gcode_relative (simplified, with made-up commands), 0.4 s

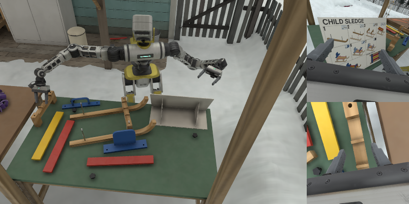R 206 -764 122, 43 -15 -89, -32 -95 0, 62. L 317 404 264, 59 -78 -19, -80 -60 -3, 110. Base. Camera 1550 -228 1318, -70 15 -69, 18 98 2

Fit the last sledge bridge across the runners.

T1 G91 G1 X0.3 Y-0.8 Z-45.1
